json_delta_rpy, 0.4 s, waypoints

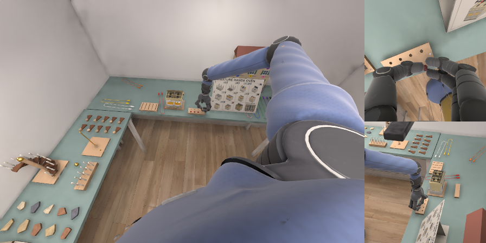R 741 -599 57, 2 -1 -100, -86 -50 -1, 3, tips 0 -14 159, 15 9 159, -15 13 161. Base. Camera 123 -47 934, 53 -29 -80, -49 -87 0

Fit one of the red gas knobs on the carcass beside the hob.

{"arm": {"position": {"x": 41.1, "y": 89.4, "z": 28.5}, "rotation": {"roll": -18.4, "pitch": -19.4, "yaw": 7.3}, "grip": 0.00, "thumb": {"thumb_x": 0.0, "thumb_y": 2.4, "thumb_z": -1.3}, "index": {"index_x": 0.0, "index_y": 0.1, "index_z": -0.1}, "middle": {"middle_x": 0.0, "middle_y": -2.8, "middle_z": -1.2}}, "base": {"forward": -0.2, "left": 0.0, "turn_left": 0.0}}
